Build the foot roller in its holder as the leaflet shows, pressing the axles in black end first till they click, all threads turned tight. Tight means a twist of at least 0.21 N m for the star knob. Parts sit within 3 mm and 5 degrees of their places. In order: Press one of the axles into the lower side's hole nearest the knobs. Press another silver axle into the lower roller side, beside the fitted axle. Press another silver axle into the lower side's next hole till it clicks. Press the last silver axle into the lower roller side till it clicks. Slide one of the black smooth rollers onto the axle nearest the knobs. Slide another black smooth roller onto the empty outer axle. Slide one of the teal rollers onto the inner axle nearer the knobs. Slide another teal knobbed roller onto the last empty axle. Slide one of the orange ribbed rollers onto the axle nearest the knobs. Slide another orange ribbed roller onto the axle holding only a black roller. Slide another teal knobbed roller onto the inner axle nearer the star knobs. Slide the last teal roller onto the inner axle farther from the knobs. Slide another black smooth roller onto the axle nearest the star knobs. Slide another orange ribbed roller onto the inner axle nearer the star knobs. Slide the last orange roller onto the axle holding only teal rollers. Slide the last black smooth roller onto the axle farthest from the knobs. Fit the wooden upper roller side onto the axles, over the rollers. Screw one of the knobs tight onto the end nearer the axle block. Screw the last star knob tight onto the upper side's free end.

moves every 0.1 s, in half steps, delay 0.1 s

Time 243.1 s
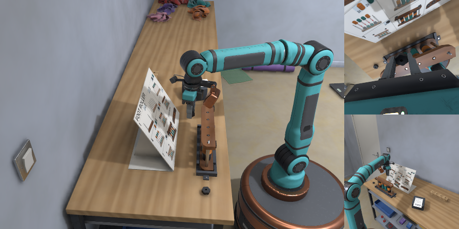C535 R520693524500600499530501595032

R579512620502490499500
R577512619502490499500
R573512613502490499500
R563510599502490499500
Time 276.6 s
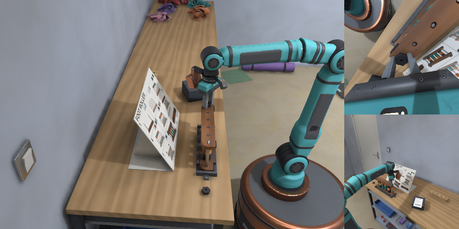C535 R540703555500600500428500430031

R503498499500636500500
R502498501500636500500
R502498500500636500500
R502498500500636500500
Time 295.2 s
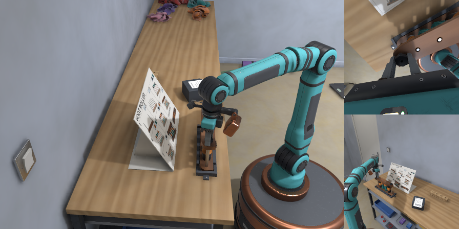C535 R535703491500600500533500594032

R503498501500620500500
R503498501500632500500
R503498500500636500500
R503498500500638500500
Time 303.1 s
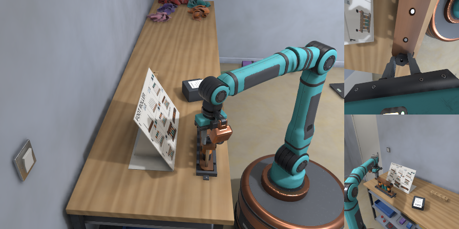C535 R535703491500600500597500526031

R504498502500638500500
R502498502500638500500
R503496501500638500500
R504496502500636500500
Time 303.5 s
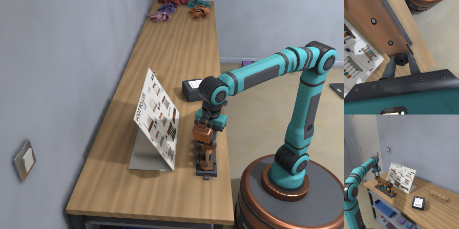C535 R535703491500600500585500448031

R504496502500636500500
R503496502499638502500
R504498502499638502500
R504498501500638500500
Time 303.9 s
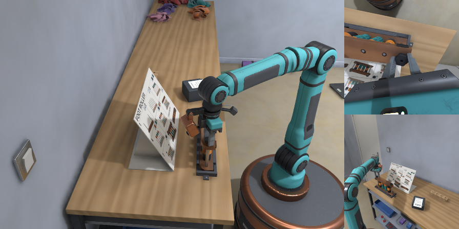C535 R535703491500600500522500402031

R504498500500638500500
R502498502500638500500
R503498501500638500500
R503498501500638500500
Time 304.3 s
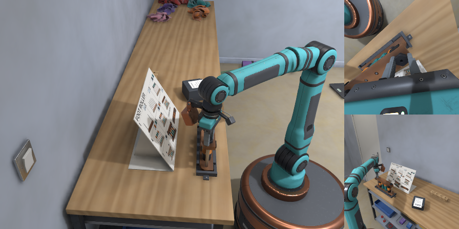C535 R535703491500600500445500417031

R503496500500638500500
R504496501500638500500
R504496501500638500500
R502496500500636500500
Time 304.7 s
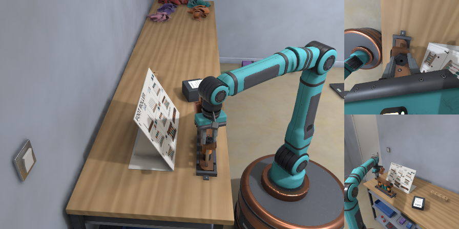C535 R535703491500600500402500482031

R502498500500636500500
R502498502500630500500
R503496501500594500500
hold
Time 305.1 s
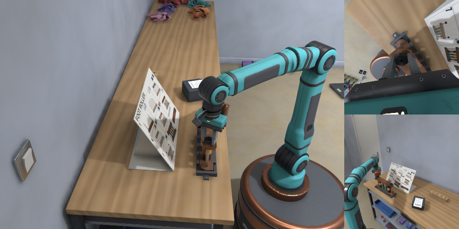C535 R535703491500600500418500558031

R503496500500518500500
hold
hold
hold
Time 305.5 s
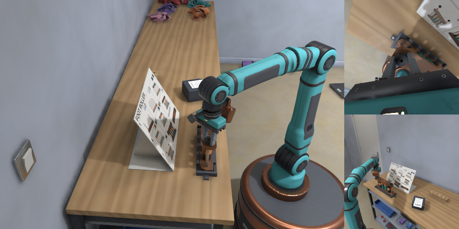C535 R535703491500600500433500574031

R503496500501500501511
hold
hold
hold
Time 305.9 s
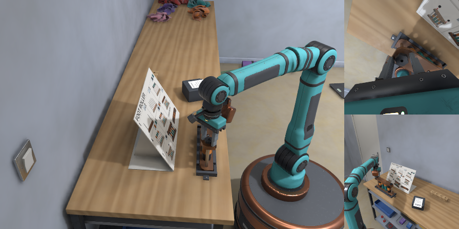C535 R535703490500600500433500574042

R503498503500476500500
R503498503500432500500
R503498503500394500500
R501498502500372500500
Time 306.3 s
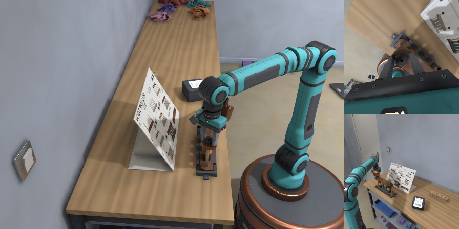C535 R535703491500600500419500558042

R503498501500366500500
R503498501500362500500
R502496502500362500500
R502496500500362500500
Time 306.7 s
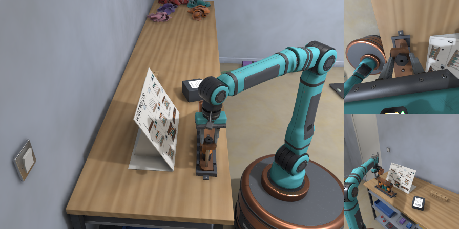C535 R535703491500600500401500484042

R502496501500362500500
R504498502500362500500
R504498501500362500500
R504498502498364501500
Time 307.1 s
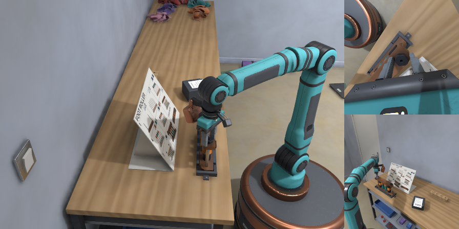C535 R535703491500600500443501418042

R503496501498364501500
R503496501500362500500
R502496502500362500500
R502498500500362500500
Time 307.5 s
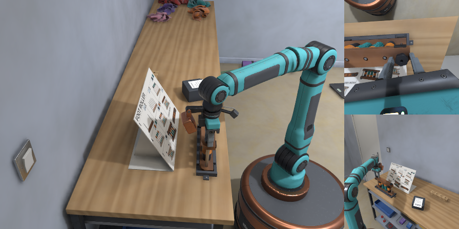C535 R535703491500600500520500402042

R502498501500362500500
R504498502500362500500
R503496503500362500500
R504496502500364500500
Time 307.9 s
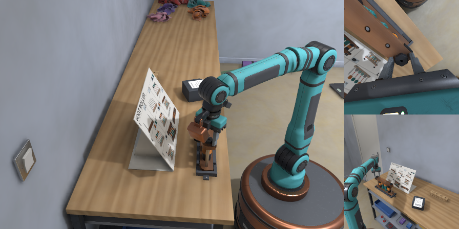C535 R535703491500600501585500447042

R503496501500364500500
R502498499500362500500
R502498500500362498500
R502498502500362498500
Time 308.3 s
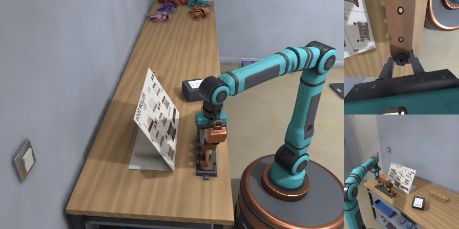C535 R535703491499600500597501524042

R501496503500362500500
R502496501500362500500
R503496500500388500500
R503498500500430500500
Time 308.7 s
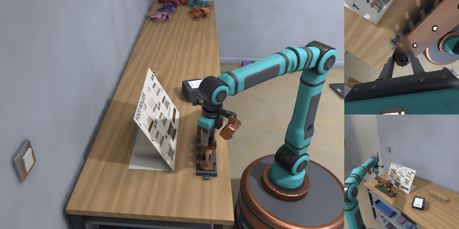C535 R535703491500600500550500587042

hold
hold
hold
hold
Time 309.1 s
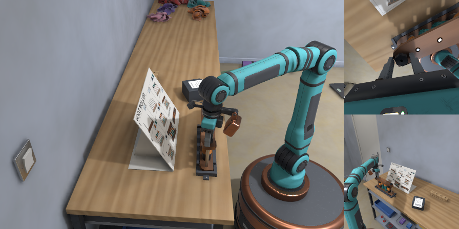C535 R535703491500600500531500595042

R503496501500500500460
R503496501500500500460
R503498501500500500460
hold
R503498501500508500500
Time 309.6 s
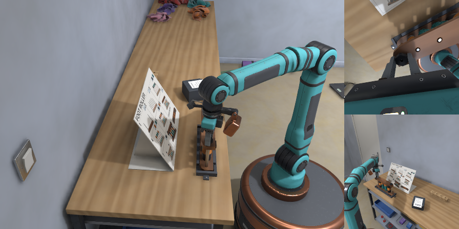C535 R535703491500600500531500595032

R503498501500544500500
R503498501500588500500
R503498501500620500500
R503498501500632500500
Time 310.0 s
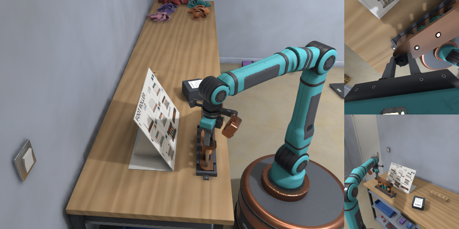C535 R535703491500600500550500587031

R503498500500636500500
R502498501500638500500
R504498502500638500500
R504498501500638500500
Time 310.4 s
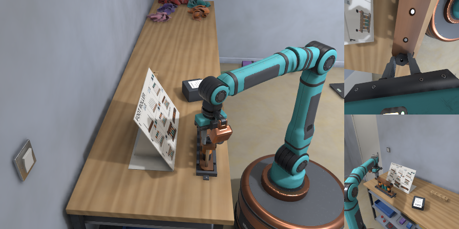C535 R535703491500600500597500526031

R504498502500638500500
R502498502500638500500
R503498501500638500500
R503498501500638500500
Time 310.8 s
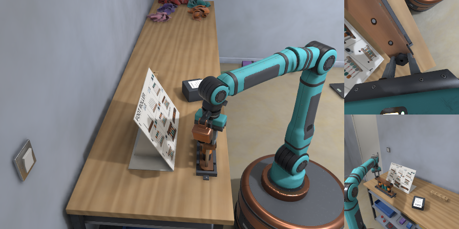C535 R535703491500600500585500448031

R503498500500638500500
R503498502500638500500
R504498502500638500500
R504498501500636502500
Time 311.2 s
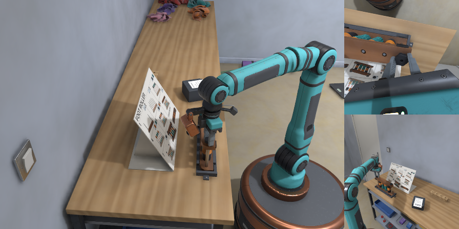C535 R535703491500600500522500402031

R504498502500636500500
R502498502500638500500
R503498501500638500500
R503498501500638500500
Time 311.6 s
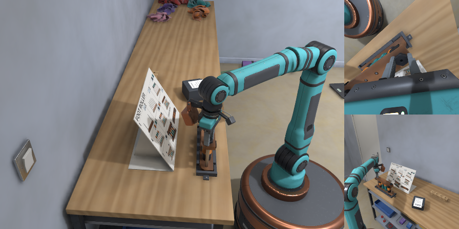C535 R535703491500600500445500417031

R503498500500638500500
R502498501500638500500
R504498501500638500500
R502498500500638500500
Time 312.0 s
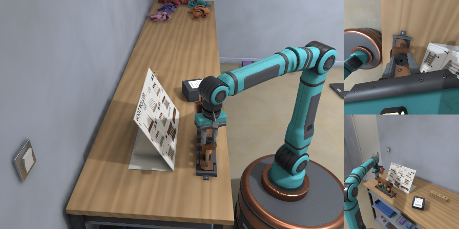C535 R535703491500600500402500482031

R502498502500638500500
R502498502500630500500
R503498501500592500500
R503498500500550500500
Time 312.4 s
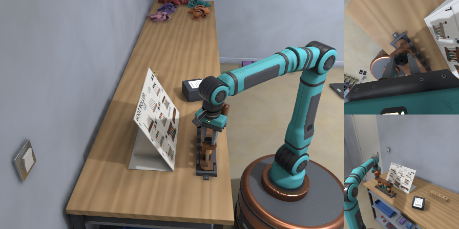C535 R535703491500600500419500558031

hold
hold
hold
hold
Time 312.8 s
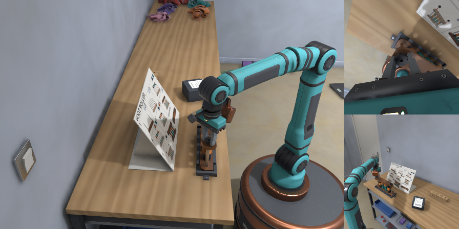C535 R535703491500600500433500574031

R503498500500500500511
hold
hold
R503496503
R503496503500476500500
